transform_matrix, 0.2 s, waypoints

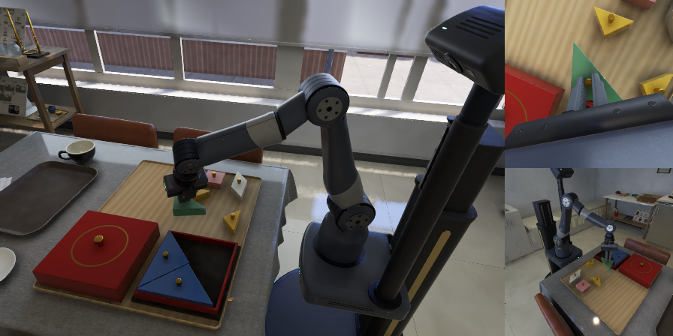R 546 57 873, 25 -33 -91, -80 -60 0, 13. Base. Camera 246 721 1496, 12 -80 -58, -98 -18 4
matrix: 0.545 -0.800 0.249 0.546 -0.731 -0.599 -0.326 0.057 0.410 -0.004 -0.912 0.873; gripper: 0.013
base: 0.000 0.000 0.000

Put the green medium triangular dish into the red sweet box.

matrix: 0.744 -0.578 0.335 0.530 -0.530 -0.816 -0.232 0.068 0.407 -0.005 -0.913 0.874; gripper: 0.000
base: 0.001 0.000 0.001
